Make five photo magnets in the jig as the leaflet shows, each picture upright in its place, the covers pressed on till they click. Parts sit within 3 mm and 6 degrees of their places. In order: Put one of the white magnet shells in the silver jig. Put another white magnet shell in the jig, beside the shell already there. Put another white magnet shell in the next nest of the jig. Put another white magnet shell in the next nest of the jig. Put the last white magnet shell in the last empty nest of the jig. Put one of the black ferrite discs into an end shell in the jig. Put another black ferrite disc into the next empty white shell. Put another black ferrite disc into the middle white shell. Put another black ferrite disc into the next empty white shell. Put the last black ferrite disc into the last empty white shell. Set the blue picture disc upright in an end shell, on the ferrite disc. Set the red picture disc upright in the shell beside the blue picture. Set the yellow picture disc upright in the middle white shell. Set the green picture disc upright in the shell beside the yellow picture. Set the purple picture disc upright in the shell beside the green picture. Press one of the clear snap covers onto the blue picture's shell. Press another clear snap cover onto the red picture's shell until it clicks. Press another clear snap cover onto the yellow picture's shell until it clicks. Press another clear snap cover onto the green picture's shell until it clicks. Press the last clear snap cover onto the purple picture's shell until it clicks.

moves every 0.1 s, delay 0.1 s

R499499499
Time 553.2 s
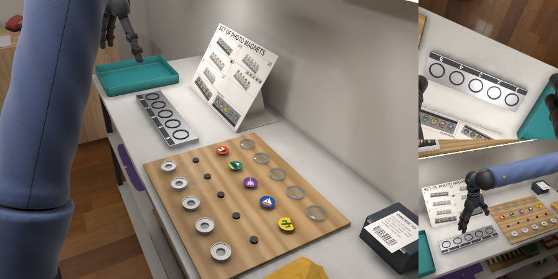C535 R432594510500600499428501570152t500408677i515590678m485590678e452508397

B500503498
B501512491
B502524483
B503536475
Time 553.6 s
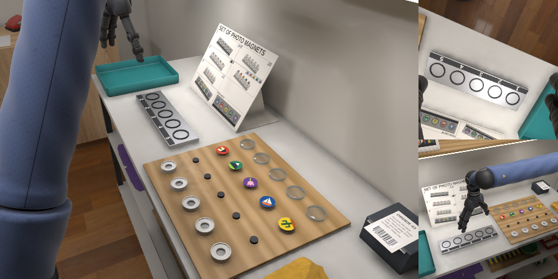C535 R433593511500600500430500571152t500408677i515590678m485590678e452508397

B504545468
R498499501 B504553463
B505559459
B506561457
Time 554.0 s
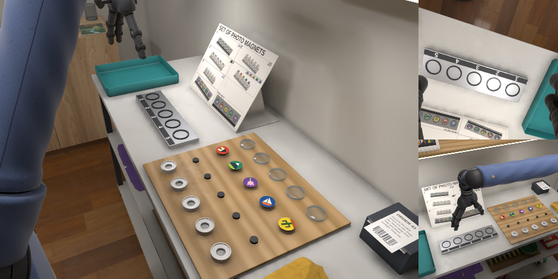C535 R435594521500600499437500578152t500408677i515590678m485590678e443508405

B506564455
B506561457
B506558459
B504551464
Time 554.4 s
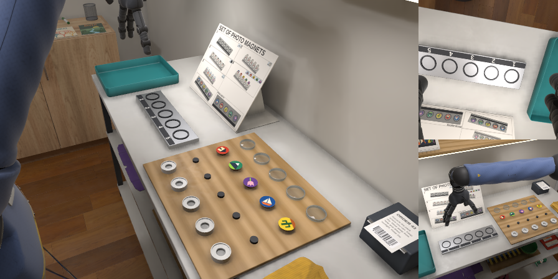C535 R440594532500600499448501586152t500408677i515590678m485590678e433508415

B503543470
B503533477
B502522485
B501510493
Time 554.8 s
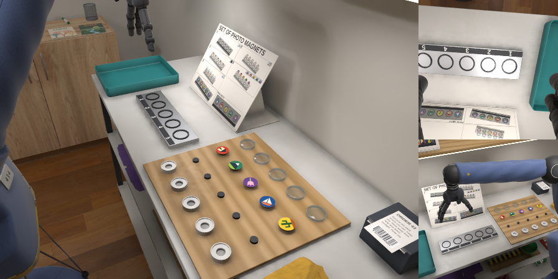C535 R444594539500600499456501590152t500408677i515590678m485590678e426508424

hold
hold
hold
hold
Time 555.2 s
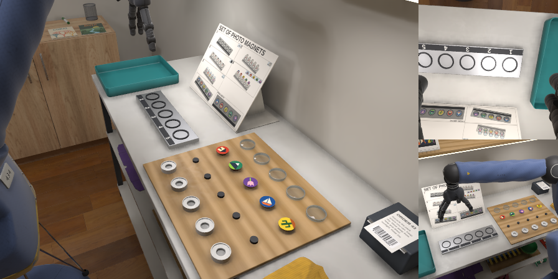C535 R445593539500600499457500590152t500408677i515590678m485590678e426508425

hold
hold
hold
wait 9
R500503493500497500500t500506500i500494500m500494500
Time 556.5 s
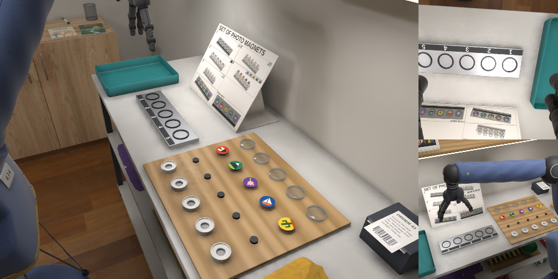C535 R445594539500600499456501590152t500408677i515590678m485590678e426508425

R503508485501494499500t500512500i500488500m500488500
R506513475501494500500
R509517467500493500500t500510499i500490499m500490499
R511522462500491500500t500507499i500489499m500489499
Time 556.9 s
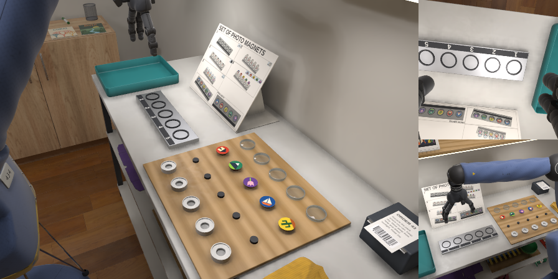C535 R446597533500600500451500587139t500419677i515580679m485580679e432507418

R510523460500489500500t500507500i500489500m500489500e528501461
R510523458500487500500t500506500i500488500m500488500e524501462
R510524458500487500500t500507500i500487500m500487500e523502463
R511525459500487500500t500507500i500488500m500488500
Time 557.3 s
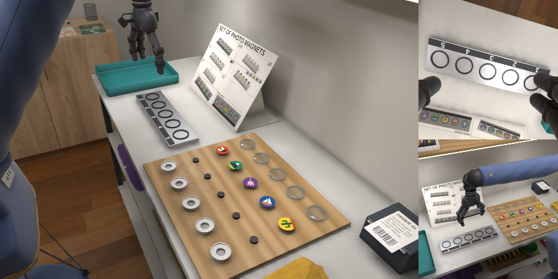C535 R451608515500600500437500577118t500427677i515567678m485567678e444508400

R511524459499487500500t500508500i500488500m500488500
R511524459499488500500t500508500i500488500m500488500
R510524460499488500500t500509500i500488496m500488496e516505466
R511525459499487500500t500509500i500488491m500488491e513505466
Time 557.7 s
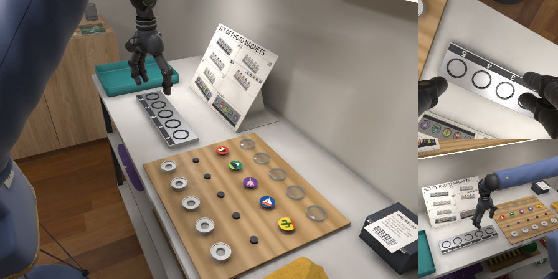C535 R457619496500600500423500563094t500436677i515553678m485553678e453510384

R510524459500487500500t500510500i500487485m500487485e513506466
R511525459500488500500t500510500i500488486m500488486e514508466
R511525459499488500500t500511496i500496493m500496493
R511526459499487500500t500512490i500497496m500497496
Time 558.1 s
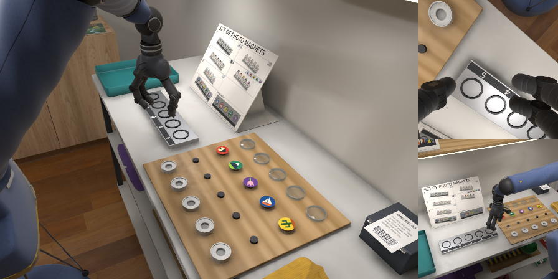C535 R462631478500600501412500547066t500447677i515536664m485536664e459512368

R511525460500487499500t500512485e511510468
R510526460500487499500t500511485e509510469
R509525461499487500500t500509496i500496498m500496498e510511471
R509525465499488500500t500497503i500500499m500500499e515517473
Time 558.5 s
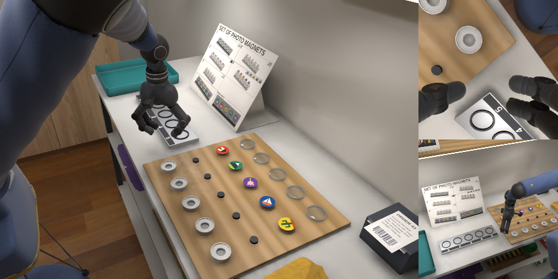C535 R467643459500600501404500528048t500463663i515533660m485533660e463516353

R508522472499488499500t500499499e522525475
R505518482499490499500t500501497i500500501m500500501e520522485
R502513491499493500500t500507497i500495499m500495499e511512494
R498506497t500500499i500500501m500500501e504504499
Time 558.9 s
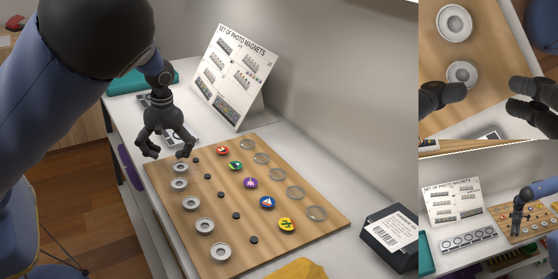C535 R471653446500600500401500511046t500464661i515532660m485532660e471525343

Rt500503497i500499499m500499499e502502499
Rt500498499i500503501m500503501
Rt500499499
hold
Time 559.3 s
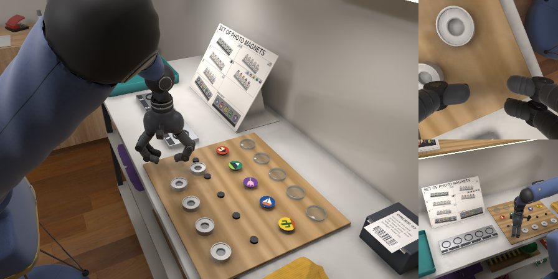C535 R470655446500600500400500508041t500468658i515531660m485531660e471526343

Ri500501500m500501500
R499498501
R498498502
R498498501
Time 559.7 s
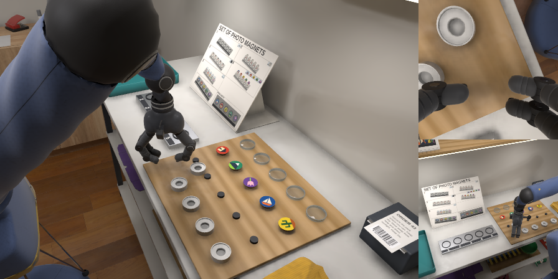C535 R470655446500600500400500508044t500466659i515532660m485532660e471526343

hold
hold
hold
R506498500
R515496499
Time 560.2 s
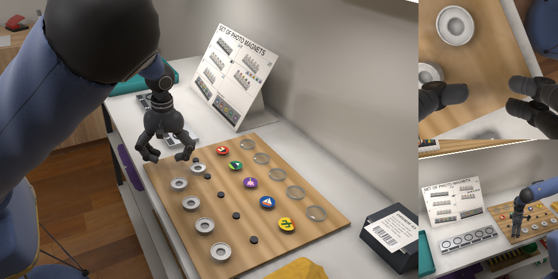C535 R471655446500600500400500508044t500466659i515532660m485532660e471526343

R525497498
R533498498
R536499498e514516492
R534500497e516519492
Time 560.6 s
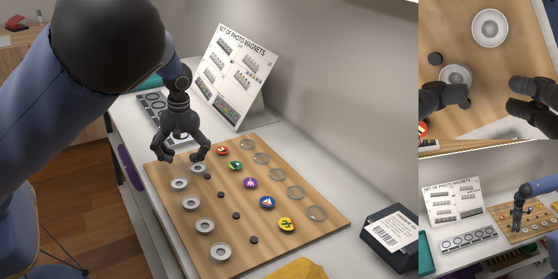C535 R483654445499600500400499508044t500466659i515532660m485532660e473528341

R525501498500500499500
R515501499
R506500500
hold
